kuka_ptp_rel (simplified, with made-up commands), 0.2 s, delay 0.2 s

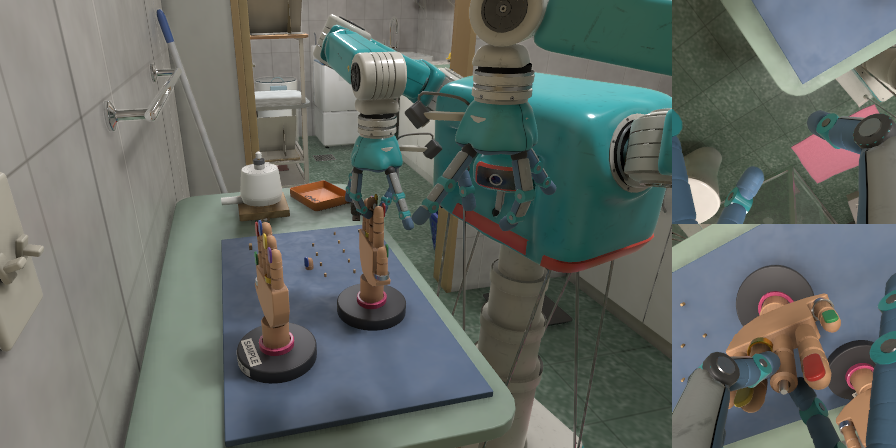R joints 116 22 -85 82 115 -82 72, 408 51 218, 1 1 -100, 99 15 1, 13, tips 0 -13 123, 84 0 118, 0 14 123, -75 0 122. L joints 109 81 -77 108 -62 100 -35, 398 302 309, 0 0 -100, 2 -100 0, 47, tips 0 30 123, 95 0 110, 0 -30 123, -95 0 110. Torso joints 390. Base. Camera 767 699 526, -37 -83 -41, -91 41 -1

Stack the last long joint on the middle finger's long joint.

R: PTP_REL {A1 -0.03, A2 0.05, A3 -0.02, A4 0.05, A5 -0.01, A6 0.03, A7 -0.01}
R: GRIP(24.3)
R: SET_thumb({thumb_x 0.0, thumb_y -4.0, thumb_z 0.1})
R: SET_index({index_x 2.6, index_y 0.0, index_z -1.8})
R: SET_middle({middle_x 0.0, middle_y 3.9, middle_z 0.1})
R: SET_ring({ring_x -5.0, ring_y 0.0, ring_z -2.5})
L: GRIP(46.8)
